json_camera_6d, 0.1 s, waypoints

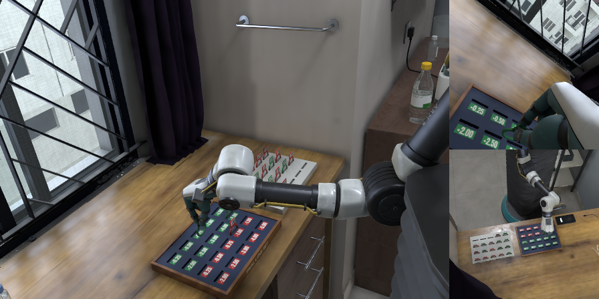R -61 174 1038, 4 85 53, -79 -30 54, 0, tips 15 41 125, 16 55 126, 6 44 66, -10 41 59, -22 41 54. Base. Camera 1531, -9 -86 -50
{"arm": {"position": [-0.061, 0.174, 1.038], "rotation": [-0.611, 0.438, -0.659, -0.790, -0.295, 0.537], "gripper": 0.000, "thumb": [0.015, 0.041, 0.125], "index": [0.016, 0.055, 0.126], "middle": [0.006, 0.044, 0.066], "ring": [-0.010, 0.041, 0.059], "little": [-0.022, 0.041, 0.054]}, "base": [0.000, 0.000, 0.000]}

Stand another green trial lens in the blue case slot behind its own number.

{"arm": {"position": [-0.083, 0.192, 1.021], "rotation": [-0.608, 0.437, -0.663, -0.793, -0.296, 0.532], "gripper": 0.000, "thumb": [0.015, 0.049, 0.122], "index": [0.017, 0.047, 0.123], "middle": [0.006, 0.044, 0.066], "ring": [-0.010, 0.041, 0.059], "little": [-0.021, 0.041, 0.053]}, "base": [0.000, -0.001, 0.000]}
